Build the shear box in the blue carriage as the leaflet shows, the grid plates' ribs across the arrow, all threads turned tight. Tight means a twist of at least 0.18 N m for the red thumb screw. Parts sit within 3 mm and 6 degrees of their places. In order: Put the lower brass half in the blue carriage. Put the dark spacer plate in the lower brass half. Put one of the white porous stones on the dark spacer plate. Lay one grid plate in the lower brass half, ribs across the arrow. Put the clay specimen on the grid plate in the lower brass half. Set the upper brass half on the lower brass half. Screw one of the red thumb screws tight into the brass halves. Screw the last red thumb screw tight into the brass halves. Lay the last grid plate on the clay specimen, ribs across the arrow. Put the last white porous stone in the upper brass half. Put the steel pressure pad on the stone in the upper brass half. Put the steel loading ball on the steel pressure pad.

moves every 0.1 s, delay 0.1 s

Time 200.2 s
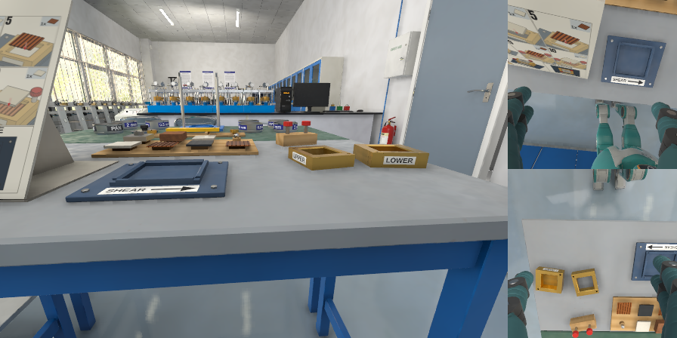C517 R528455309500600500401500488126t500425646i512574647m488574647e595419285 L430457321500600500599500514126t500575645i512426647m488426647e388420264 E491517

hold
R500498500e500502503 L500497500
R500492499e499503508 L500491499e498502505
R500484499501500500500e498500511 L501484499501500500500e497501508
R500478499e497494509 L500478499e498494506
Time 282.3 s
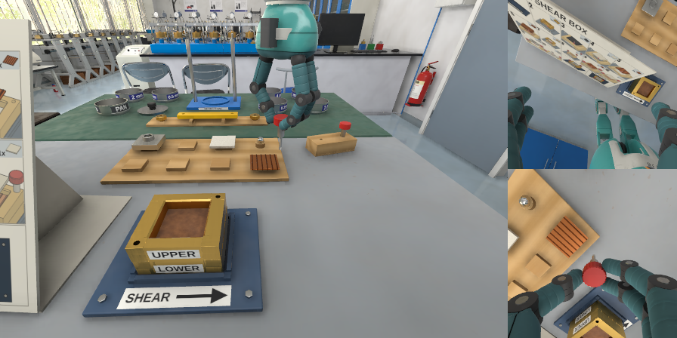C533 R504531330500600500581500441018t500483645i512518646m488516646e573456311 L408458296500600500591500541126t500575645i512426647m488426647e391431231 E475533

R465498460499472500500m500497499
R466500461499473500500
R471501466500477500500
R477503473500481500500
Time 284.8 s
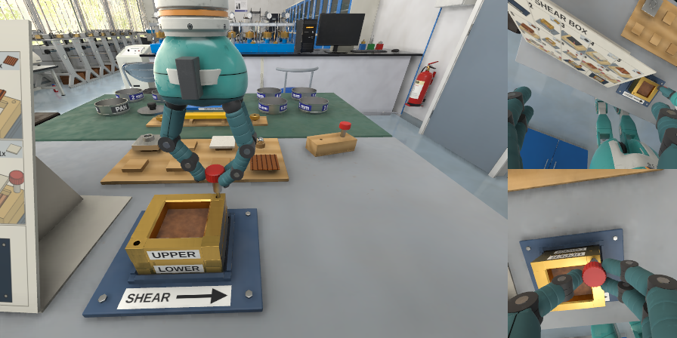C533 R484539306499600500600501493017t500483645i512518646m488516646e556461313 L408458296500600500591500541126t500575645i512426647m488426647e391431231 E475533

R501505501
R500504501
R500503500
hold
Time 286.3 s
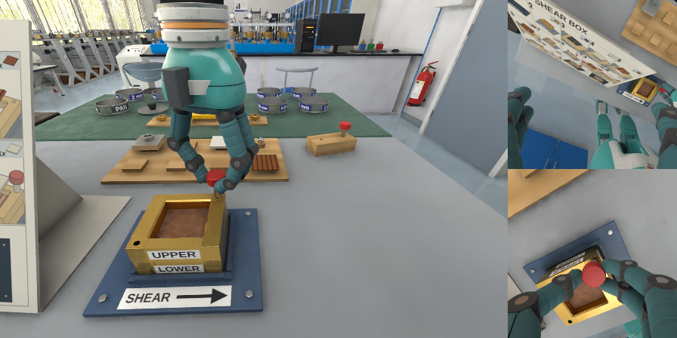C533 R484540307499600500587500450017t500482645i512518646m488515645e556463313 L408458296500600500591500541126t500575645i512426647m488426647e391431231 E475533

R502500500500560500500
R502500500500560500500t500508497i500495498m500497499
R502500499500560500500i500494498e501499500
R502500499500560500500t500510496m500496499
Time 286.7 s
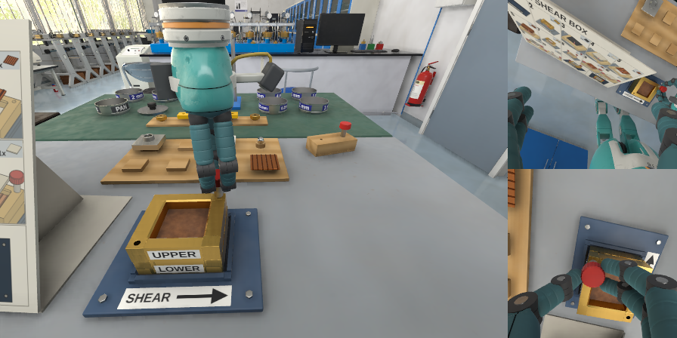C533 R484540307500600500504500400017t500482645i512517646m488515645e557463313 L408458296500600500591500541126t500575645i512426647m488426647e391431231 E475533

R503500498500559500500m500497499
R503500498500560500500e501499500
R502500497500560500500
R502500496499559500500
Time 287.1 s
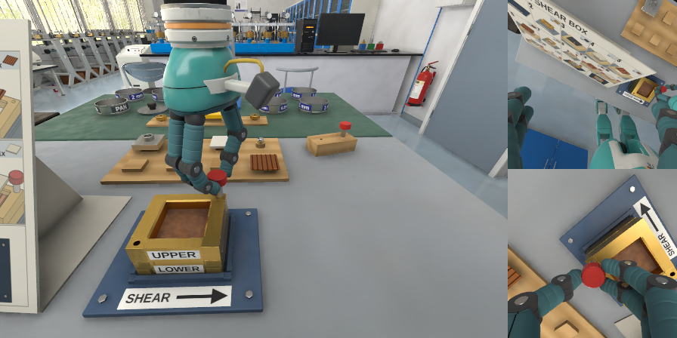C533 R485540307500600501425500434017t500482645i512517646m488515645e557463313 L407458296500600500591500541126t500575645i512426647m488426647e391431231 E475533

R501500496499559501500
R501500496500559500500e500499500
R500500496500560500500e498498500
R499500495500560500500e499500500
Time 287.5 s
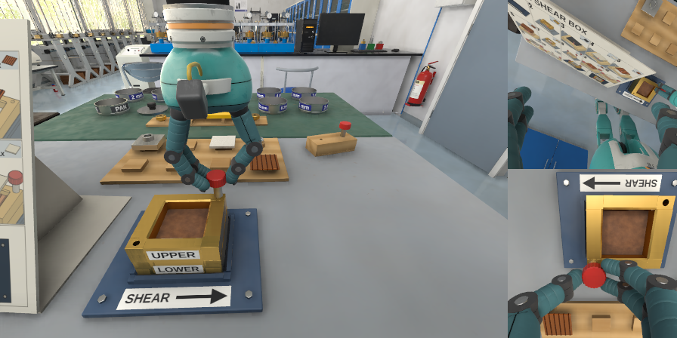C533 R485540307500600500400500505017t500483645i512518646m488516645e557463313 L408458296500600500591500541126t500575645i512426647m488426647e391431231 E475533

R499500496500559501500e500501500
R498500496499559501500e499501500
R498500496499560501500e499501500
R497500497500559501500t500507497i500493498m500494498
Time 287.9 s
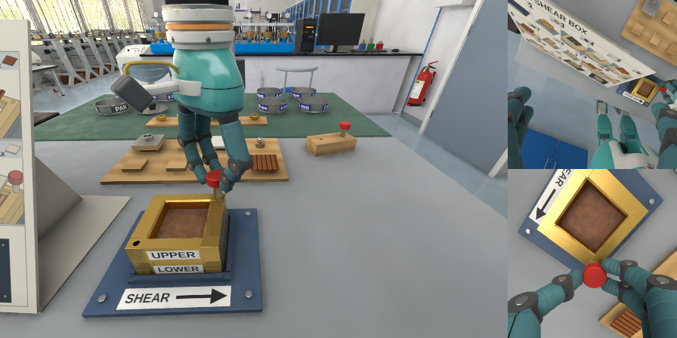C533 R485541307500600500442500581017t500483644i512518646m488516645e557463313 L408458296500600500591500541126t500575645i512426647m488426647e391431231 E475533

R497499498500559500500
R497499498500560500500
R497500499500560501500e498500500
R497499499500559501500
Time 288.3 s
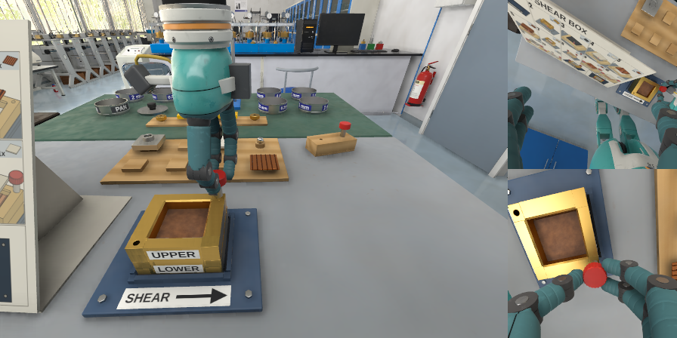C533 R485541306500600500526500596017t500483644i512518646m488516645e557464313 L408458296500600500591500541126t500575645i512426647m488426647e391431231 E475533

R498499500500559501500
R498500500500546501500t500504499i500496499m500497499
R498499500500523500500t500501500i500499500m500500501
R499499500500506500500t500499500i500501500m500502500
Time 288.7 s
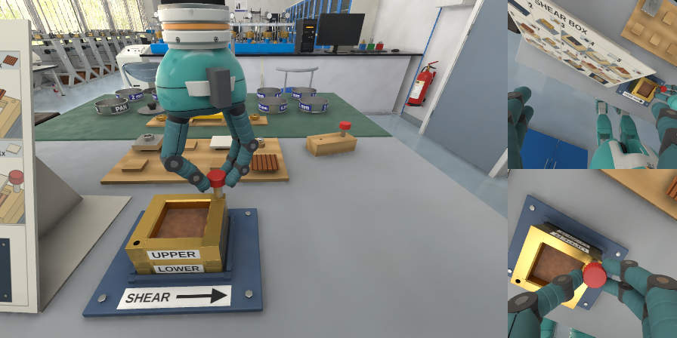C533 R484541306500600500590500544017t500483645i512519646m488516645e557465313 L408458296500600500591500541126t500575645i512426647m488426647e391431231 E475533

Rt500497500i500503500m500503500
hold
hold
hold
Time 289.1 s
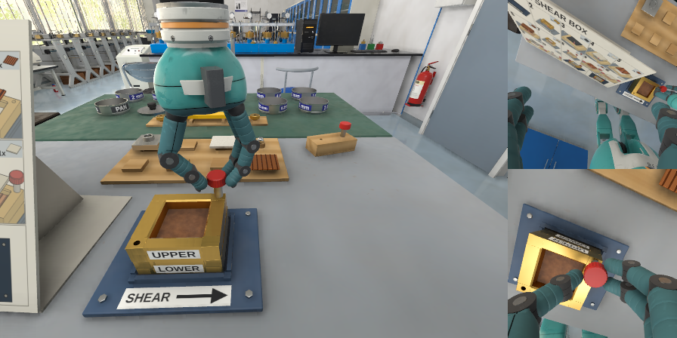C533 R484540306500600500590500543023t500480645i512522647m488520646e557465313 L408458296500600500591500541126t500575645i512426647m488426647e391431231 E475533

hold
R500501500500488500500
R500501499500466500500i500499500e499497500
R501500499500450500500
R501499500500445500500
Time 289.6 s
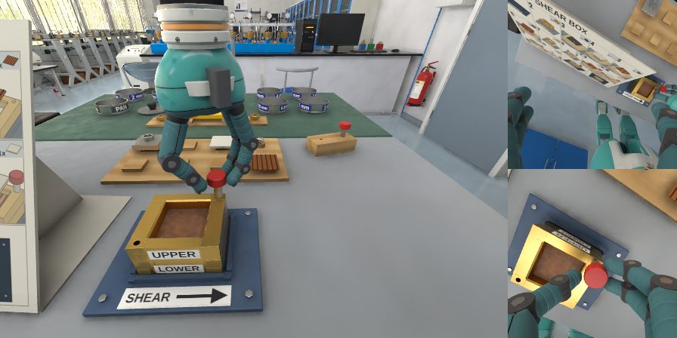C533 R484541306499600500572500570024t500480645i512522647m488520646e557464313 L408458296500600500591500541126t500575645i512426647m488426647e391431231 E475533

R501500500500445499500
R501500500500445499500e499497500
R501500500500445500500m500499500
R501500500500444500500
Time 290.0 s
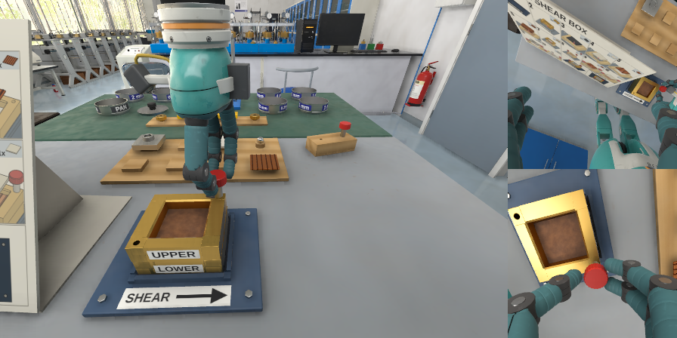C533 R485540306500600500508500600023t500480645i512521647m488520646e557464313 L408458296500600500591500541126t500575645i512426647m488426647e391431231 E475533

R501500500500444500500
R500500500500445500500m500498499e499497499
R500500500500445499500
R500500500500444499500
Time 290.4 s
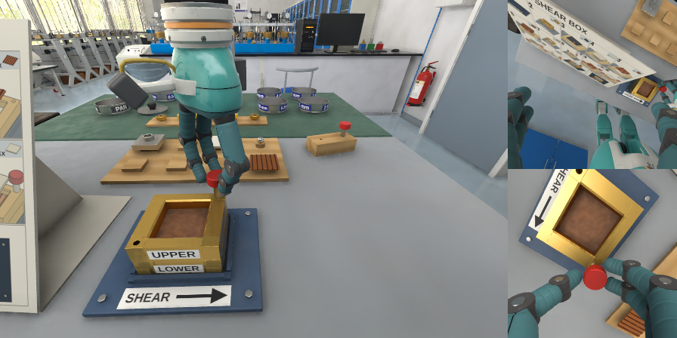C533 R485541306499600500432499573023t500480645i512521647m488520646e557463313 L408458296500600500591500541126t500575645i512426647m488426647e391431231 E475533

R501501500499444500500
R501500501500445500500e500498501
R500500501500445500500
R499500501500444500500
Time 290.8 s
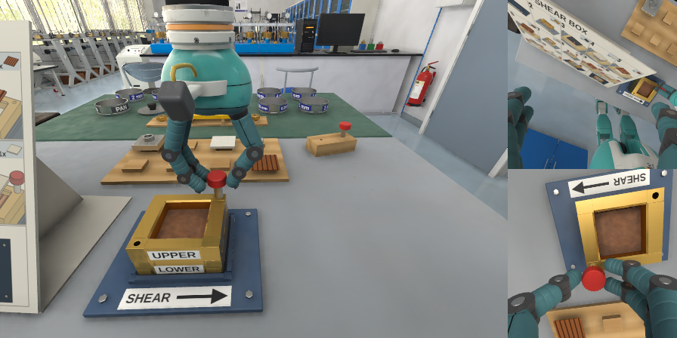C533 R485541306499600500400499500023t500480645i512521647m488519645e557463313 L408458296500600500591500541126t500575645i512426647m488426647e391431231 E475533

R499499501500444500500
R499500501500444500500t500501499e498497499
R499500501500445499500
R498500501500444500500t500502499m500500501
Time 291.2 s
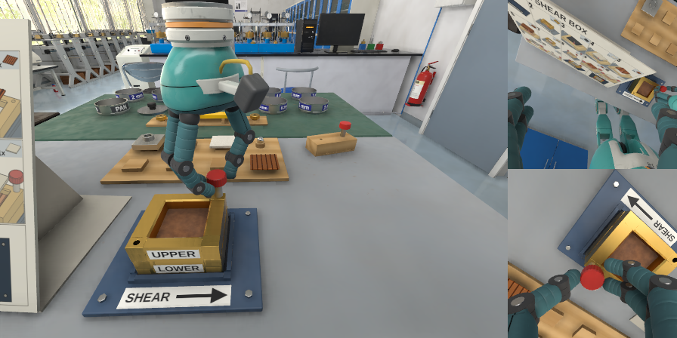C533 R485541307500600500433499426023t500479645i512521647m488519645e557463313 L408458296500600500591500541126t500575645i512426647m488426647e391431231 E475533

R499501500500444500500
R499500500500445500500e499498500
R499499499500445500500t500502500
R499500499500444500500t500502500
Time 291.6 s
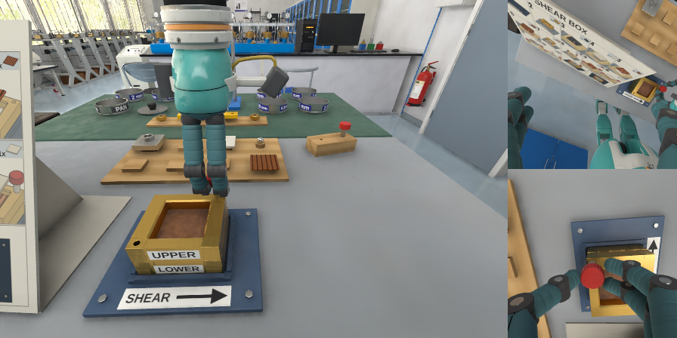C533 R484541307500600500519500402023t500480644i512521647m488519646e556462313 L408458296500600500591500541126t500575645i512426647m488426647e391431231 E475533

R500501499500444500500
R500500499500444500500e498497500
R500500499500445500500t500498501i500495500m500496501
R500500499500445500500
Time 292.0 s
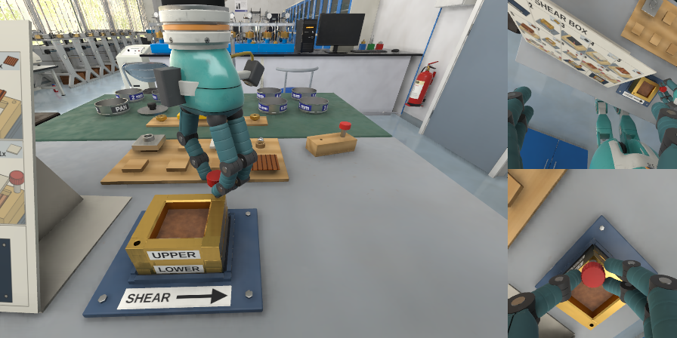C533 R484541307500600500580500440022t500480645i512521647m488519646e556463313 L408458296500600500591500541126t500575645i512426647m488426647e391431231 E475533

R500500499500457500500i500495500
R499499500501479500500t500502499i500498499m500500499
Rt500506498i500495498m500498498
R499500500500499500500t500510497i500493497m500495497
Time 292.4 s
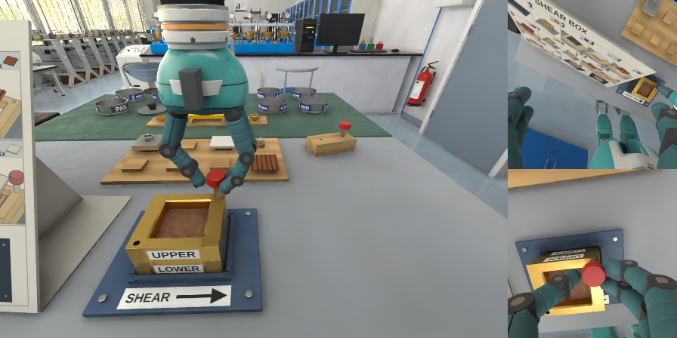C533 R484541306500600500600500495021t500480645i512519647m488516647e556463313 L408458296500600500591500541126t500575645i512426647m488426647e391431231 E475533

Ri500492497
Rt500507498i500492497m500494498
R500500501500513500500i500491497
R500500501500535500500e500498500
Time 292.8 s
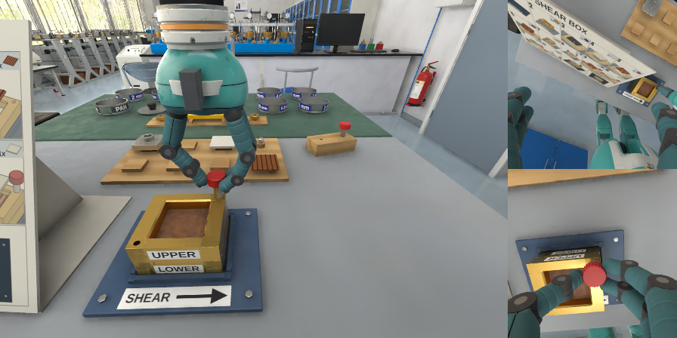C533 R484541306500600500600500495017t500483644i512519647m488515646e556463313 L408458296500600500591500541126t500575645i512426647m488426647e391431231 E475533

R500500501500550500500
R500500501500555500500m500495499
R501500501500555500500
R501500500500555500500e501498500
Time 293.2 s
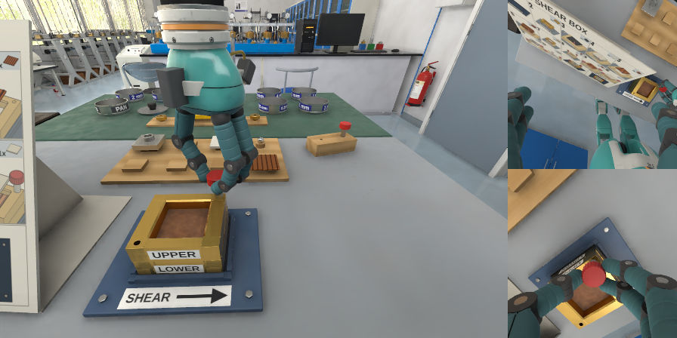C533 R484541307500600500570500429016t500483644i512518647m488514646e556463313 L408458296500600500591500541126t500575645i512426647m488426647e391431231 E475533

R502500500500555500500
R502500500500556500500
R502500499500556500500
R502500499500556500500t500508497i500494498m500497499e501499500
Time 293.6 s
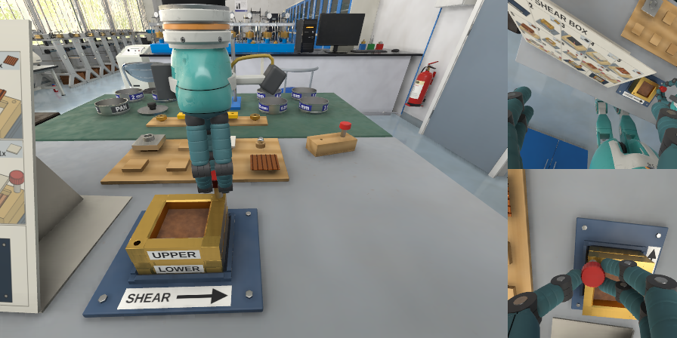C533 R484541307499600500505500400016t500482645i512517646m488513646e557463313 L407458296500600500591500541126t500575645i512426647m488426647e391431231 E475533

R503500498500556500500
R503500498499555500500
R502500497499555500500e501500500
R502500496499556500500
